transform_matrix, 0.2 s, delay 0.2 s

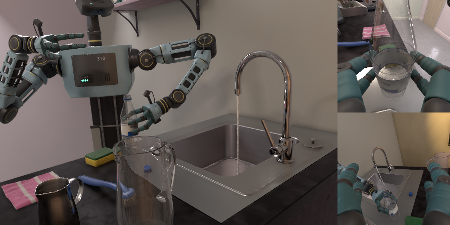R 397 -5 1322, 38 92 -7, 89 -39 -25, 112, tips 19 -66 131, 19 66 131, -19 66 131, -19 -66 131. L 366 169 1019, 44 -84 -32, -89 -46 0, 53, tips 19 33 131, 19 -35 131, -19 -37 131, -19 35 131. Camera 1386 319 1306, -97 0 -24, 2 100 -6
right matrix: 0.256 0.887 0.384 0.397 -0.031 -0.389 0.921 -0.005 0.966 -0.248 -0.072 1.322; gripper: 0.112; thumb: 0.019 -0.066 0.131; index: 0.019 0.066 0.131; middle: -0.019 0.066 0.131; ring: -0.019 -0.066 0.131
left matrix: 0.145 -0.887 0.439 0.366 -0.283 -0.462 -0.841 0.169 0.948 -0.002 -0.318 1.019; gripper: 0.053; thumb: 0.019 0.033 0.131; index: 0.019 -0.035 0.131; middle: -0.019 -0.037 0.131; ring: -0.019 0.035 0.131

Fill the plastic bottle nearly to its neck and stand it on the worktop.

right matrix: 0.255 0.888 0.383 0.396 -0.032 -0.389 0.921 -0.005 0.966 -0.248 -0.071 1.322
left matrix: 0.144 -0.887 0.439 0.366 -0.282 -0.462 -0.841 0.169 0.948 -0.003 -0.317 1.034; gripper: 0.038; thumb: 0.019 0.023 0.129; index: 0.019 -0.017 0.127; middle: -0.019 -0.018 0.128; ring: -0.019 0.017 0.127
